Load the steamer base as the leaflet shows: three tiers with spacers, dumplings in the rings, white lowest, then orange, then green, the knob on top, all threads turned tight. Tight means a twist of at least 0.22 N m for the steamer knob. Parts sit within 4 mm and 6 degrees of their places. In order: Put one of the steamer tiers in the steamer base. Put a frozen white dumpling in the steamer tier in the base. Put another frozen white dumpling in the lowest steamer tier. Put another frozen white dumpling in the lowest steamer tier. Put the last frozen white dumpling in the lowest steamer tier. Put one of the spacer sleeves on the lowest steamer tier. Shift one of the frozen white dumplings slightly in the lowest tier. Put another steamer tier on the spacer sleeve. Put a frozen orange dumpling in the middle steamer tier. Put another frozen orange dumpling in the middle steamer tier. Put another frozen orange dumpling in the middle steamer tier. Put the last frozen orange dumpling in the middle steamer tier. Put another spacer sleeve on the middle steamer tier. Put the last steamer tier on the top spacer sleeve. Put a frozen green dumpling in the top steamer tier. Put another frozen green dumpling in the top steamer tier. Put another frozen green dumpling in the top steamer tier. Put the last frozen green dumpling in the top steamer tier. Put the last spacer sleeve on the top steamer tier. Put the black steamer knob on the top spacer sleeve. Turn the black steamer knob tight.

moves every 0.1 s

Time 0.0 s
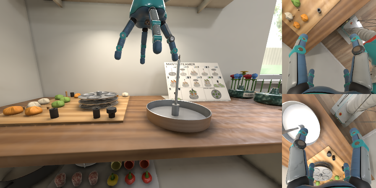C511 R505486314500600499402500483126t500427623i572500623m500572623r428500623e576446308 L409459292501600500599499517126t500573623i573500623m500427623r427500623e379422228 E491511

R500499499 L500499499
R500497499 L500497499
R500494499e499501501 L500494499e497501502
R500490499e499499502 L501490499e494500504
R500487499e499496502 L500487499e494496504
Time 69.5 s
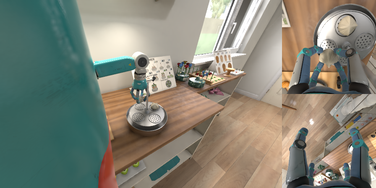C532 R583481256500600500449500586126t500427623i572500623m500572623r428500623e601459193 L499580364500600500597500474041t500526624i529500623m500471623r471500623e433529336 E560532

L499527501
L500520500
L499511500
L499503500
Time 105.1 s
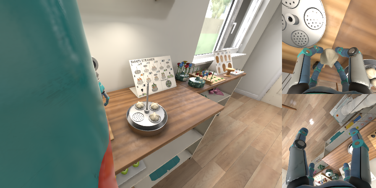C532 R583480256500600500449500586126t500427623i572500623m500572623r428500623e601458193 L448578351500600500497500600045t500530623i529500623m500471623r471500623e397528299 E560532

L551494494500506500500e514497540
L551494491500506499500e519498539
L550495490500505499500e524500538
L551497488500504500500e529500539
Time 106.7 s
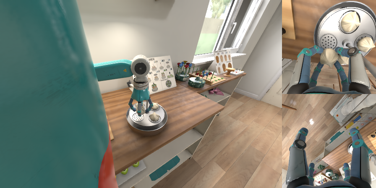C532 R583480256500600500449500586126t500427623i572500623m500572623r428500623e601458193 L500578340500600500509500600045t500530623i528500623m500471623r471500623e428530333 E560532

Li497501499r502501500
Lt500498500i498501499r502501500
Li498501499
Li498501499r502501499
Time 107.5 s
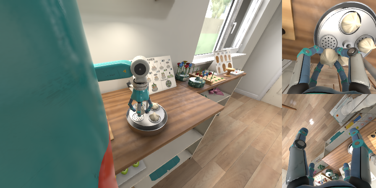C532 R583480256500600500449500586126t500427623i572500623m500572623r428500623e601458193 L500580340500600500509500600045t500529623i528500623m500471623r471500623e428530333 E560532

L492518507501501501500
L493519507
L495517504
L497515501
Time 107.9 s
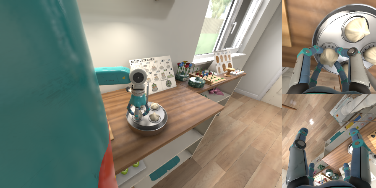C532 R583480256500600500449500586126t500427623i572500623m500572623r428500623e601458193 L497588343499600500510500600045t500529623i528500623m500471623r471500623e426530332 E560532

L499510500
L500505500
L499501501500502499500
L498501501500504500500
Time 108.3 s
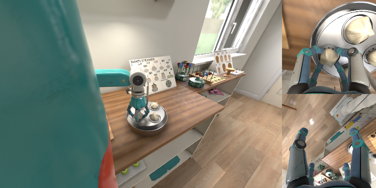C532 R583480256500600500449500586126t500427623i572500623m500572623r428500623e601458194 L497590343500600501512499599044t500529623i528500623m500471623r471500623e426531331 E560532

L497500502500506500500
L497500503500506500500
L497500503500506500500
L497500503499506501500
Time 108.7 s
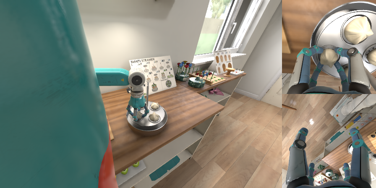C532 R583480256500600500449500586126t500427623i572500623m500572623r428500623e601458193 L496590344500600501520499598044t500528623i528500623m500471623r471500623e425529332 E560532

L497500503499507501500
L498500503500507500500
L498499502500505500500
hold
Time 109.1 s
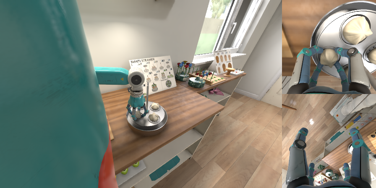C532 R583480256500600500449500586126t500427623i572500623m500572623r428500623e601458193 L495590345500600501528500596044t500529623i528500623m500471623r471500623e425527334 E560532

L499498501
L500496500
L500495500
hold
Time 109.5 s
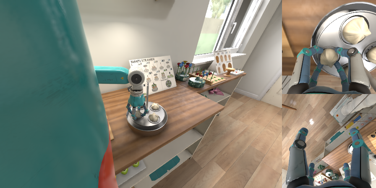C532 R583480256500600500449500586126t500427623i572500623m500572623r428500623e601458193 L495589345499600500528500596044t500529623i528500622m500471623r471500623e425527334 E560532

Li498500500m499503499
hold
Lm499502500
Lt500499500i499500500m500501500r501500500
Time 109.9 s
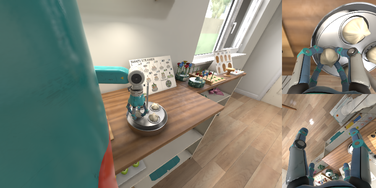C532 R583480256500600500449500586126t500427623i572500623m500572623r428500623e601458193 L496589345499600500528500596044t500529623i529500623m500471623r471500623e425527334 E560532

Lt500501500i500500499m500499500r499500500
Lt500502500i501500500m500498500r498500500
Lt500503500i503500500m500497500r497500500
Lt500504500i504500500m500496500r496500500
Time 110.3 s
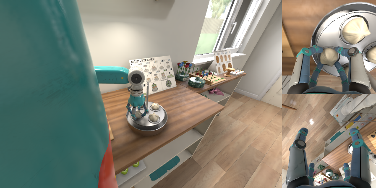C532 R583480256500600500449500586126t500427623i572500623m500572623r428500623e601458193 L496589345499600500528500596049t500531623i530500623m500469623r469500623e425527334 E560532

Lt500506500i506500500m500494500r494500500
Li506500500
Lm500496500
hold
hold
